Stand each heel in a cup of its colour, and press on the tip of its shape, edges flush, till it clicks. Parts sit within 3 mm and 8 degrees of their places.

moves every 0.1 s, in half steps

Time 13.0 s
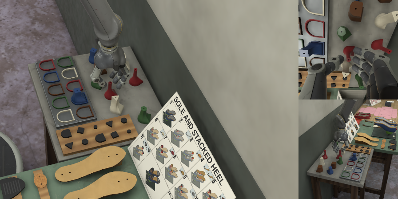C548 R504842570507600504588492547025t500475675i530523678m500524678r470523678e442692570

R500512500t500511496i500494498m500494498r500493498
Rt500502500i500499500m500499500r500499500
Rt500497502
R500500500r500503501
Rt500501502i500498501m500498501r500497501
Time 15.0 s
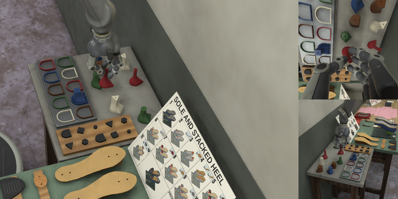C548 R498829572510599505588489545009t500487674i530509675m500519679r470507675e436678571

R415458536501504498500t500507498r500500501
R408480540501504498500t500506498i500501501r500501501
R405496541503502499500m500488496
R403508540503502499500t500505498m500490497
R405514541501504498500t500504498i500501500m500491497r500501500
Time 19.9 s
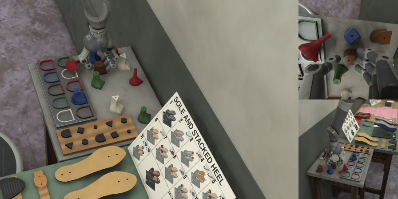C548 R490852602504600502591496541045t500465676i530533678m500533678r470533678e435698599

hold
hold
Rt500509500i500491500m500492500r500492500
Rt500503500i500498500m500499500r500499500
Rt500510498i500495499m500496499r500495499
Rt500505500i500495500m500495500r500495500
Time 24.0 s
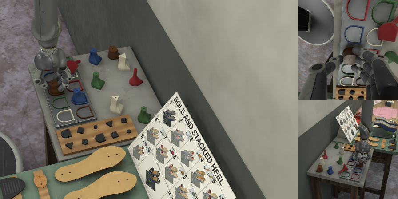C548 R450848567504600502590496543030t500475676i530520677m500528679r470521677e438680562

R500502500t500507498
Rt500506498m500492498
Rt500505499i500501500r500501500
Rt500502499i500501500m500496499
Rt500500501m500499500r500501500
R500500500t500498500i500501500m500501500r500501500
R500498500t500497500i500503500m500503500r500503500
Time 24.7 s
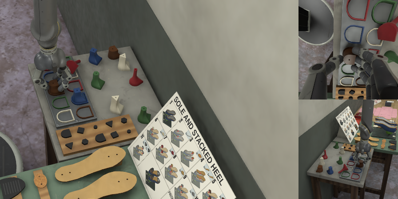C548 R450848567504600502590495543033t500474677i530520677m500529679r470521677e438680561

R500490500t500496500i500504500m500504500r500504500
R499478502t500492499i500510500m500507499r500509500
R505462504500504500500i500510501m500505500r500509501
R514450508500510500500i500509501m500501500r500508501
R529452513502520501500m500498500
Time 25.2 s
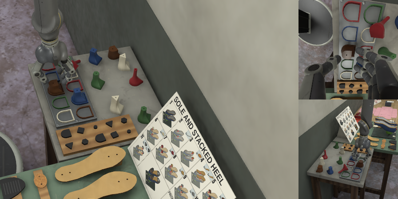C548 R452838568505600502592495538046t500466676i530531678m500535679r470531678e433673564

R545468522502528501500t500499500
R560484527500532500500
R564496529498532499500
R563502531498532499500e498522572
R562504528501532498500e500528568
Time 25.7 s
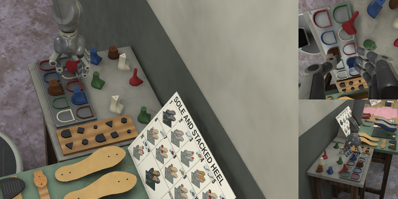C548 R468836575505600500600495508045t500466676i530532678m500533678r470532678e430673580

R564506529501532498500e500532562
R564510529501534498500e502538556
R560512527499534497500e503542555
R558512527499532497500e501544552
R549512523499528497500
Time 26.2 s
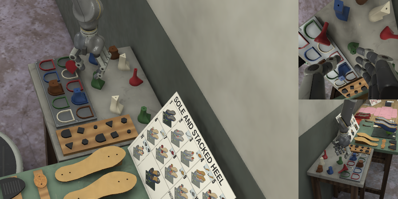C548 R485839583506600498597494476045t500466676i530532678m500533678r470532678e431684596

R535510515501522498500
R521504508501514498500
hold
R500500500
hold
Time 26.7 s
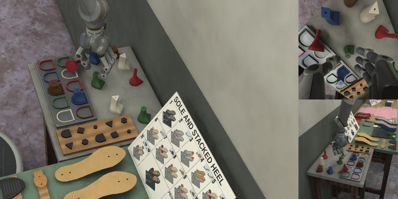C548 R489840585506600498594493468045t500466676i530532678m500533678r470532678e431689600

hold
hold
R499508502t500504500i500495500m500494500r500495500
R499520502
R500528500t500504500i500495500m500494500r500495500
R500530500t500501500i500499500m500499500r500499500
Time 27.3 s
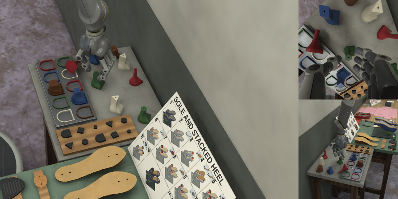C548 R489843585506600498594493468036t500469676i530528678m500528678r470528678e432691600

R499524502t500504499i500498499m500497499r500497499
R499516502t500503500i500499500m500499500r500499500
R500508500t500504499i500498499m500497499r500497499
Rt500508498i500495499m500495499r500495499
Rt500500501i500500501m500499500r500500501
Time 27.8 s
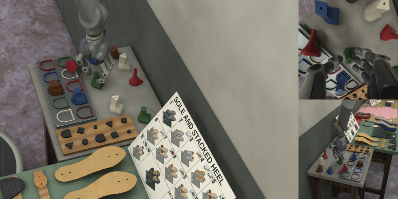C548 R489848585506600498594493468029t500473675i530525677m500525678r470525677e434695600

R500500500500498500500t500502500i500499500m500499500r500499500
Rt500497502i500502501m500502501r500503501
Rt500502501i500496500m500497500r500496500
Rt500503500m500496500r500495500
Rt500505500i500495500m500495500
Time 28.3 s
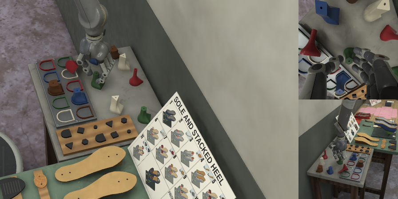C548 R489848585506600498595493469025t500475676i530523678m500523678r470522678e434695600

Rt500505500i500495500m500495500r500495500
Rt500504500i500495500m500495500r500495500
Rt500501500i500501500m500499500r500501500
Rt500507497i500498499m500496498r500497499
Rt500515494i500494498m500492497r500494498
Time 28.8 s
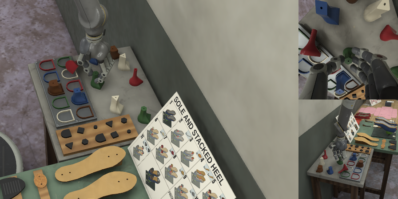C548 R489848585506600498595493469019t500478676i530519678m500520678r470518678e434694600

Rt500519492i500491497m500489496r500491497
R500496500i500492497m500488496
R499490497i500494498m500484495r500494498
R494476493500494500500t500512495i500497499m500482494r500497499
R486458486500486500500t500510497i500499500
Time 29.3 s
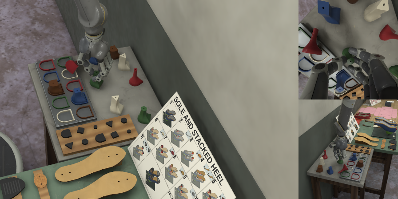C548 R488845584507600498595493470016t500485673i530509674m500524679r470508675e433692599

R469442469500480500500t500508497m500482494r500501500
R451436449500474500500t500507498i500501501m500483495r500501501
R443440437500470500500i500502501m500485496
R438450433499468502500t500506498m500486496r500502501
R432460431499470502500t500506498i500502501m500487496
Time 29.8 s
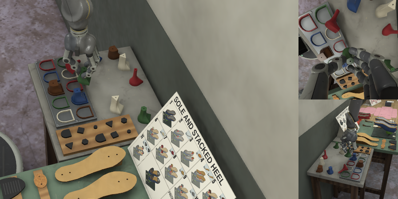C548 R475829571508600500600492496016t500483675i530510675m500523679r470509676e428671582

R429472428499470502500t500504499i500502501m500488496r500502501
R430496426501470503500i500502501r500502501
R435522430501470503500t500503499i500502501r500502501
R453546450499470502500t500503499m500489497
R472560472499472502500t500503499i500502501m500490497
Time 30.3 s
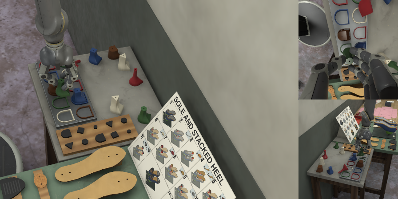C548 R458831553507600502597493525017t500481676i530512677m500522679r470512677e429666556

R487552489500478500500t500503499r500502500
R495534496500484500500
R496516499500492500500m500490497
R500504500
hold
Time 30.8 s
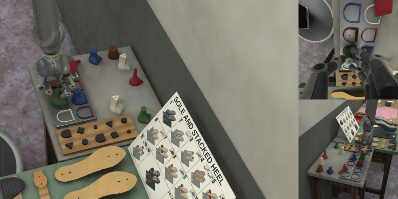C548 R456839551507600503592493537017t500480676i530514677m500521679r470513677e433673549

hold
Rt500506498i500500499m500490496r500499500
hold
hold
R501504498500498500500t500507498i500499500m500489497r500499500
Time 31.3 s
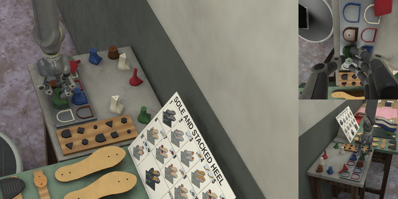C548 R456839551507600503593493537017t500480676i530513676m500520679r470513677e433673549

R503510499r500499500
R502516501t500508497
R502518501m500489496
R500516500t500506498m500490496
R500512500t500505498
